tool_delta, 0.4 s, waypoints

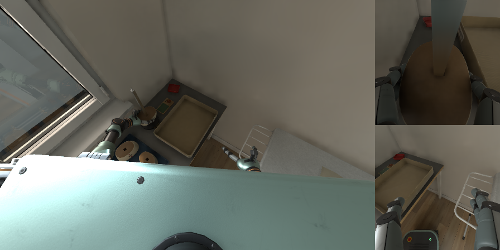R 259 624 170, 3 63 77, 100 1 -4, 126, tips 0 -75 146, 12 74 147, -12 74 147. L -303 811 472, 44 63 64, 83 0 -56, 105, tips 0 61 145, 12 -63 147, -12 -60 147. Base. Head 4 64. Camera 897, 0 90 44, 100 0 0

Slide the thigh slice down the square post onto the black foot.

R500500500t500500500i500500500m500500500 L499500496500500500519t500512500i500489500m500488500 B500500500
